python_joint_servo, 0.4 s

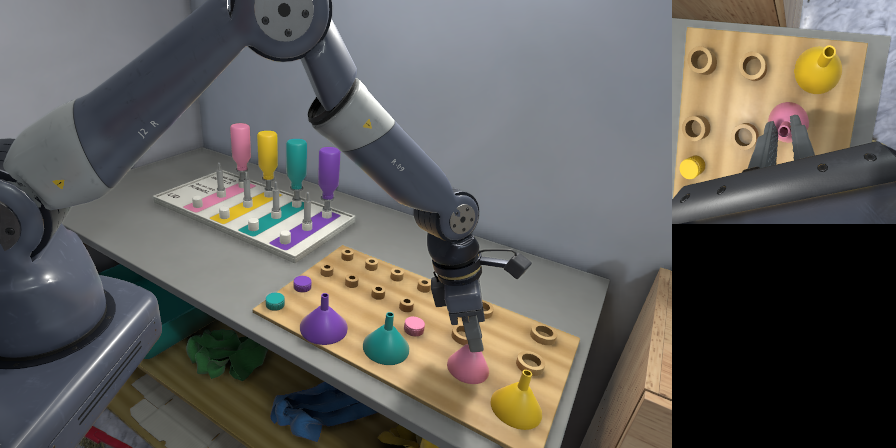R joints 68 61 72 -16 29 -145, 258 -567 834, 0 -35 -94, -100 1 0, 19. Torso joints 535. Base. Camera -334 -432 1326, 87 14 -47, 18 -98 4
arm.servo_j([1.185, 1.058, 1.261, -0.278, 0.511, -2.524])
arm.gripper.move(0.019)
torso.move(0.535)
base.move(0.000, 0.000, 0.000)

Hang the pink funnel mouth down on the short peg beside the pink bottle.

arm.servo_j([1.184, 1.040, 1.266, -0.272, 0.524, -2.528])
arm.gripper.move(0.011)
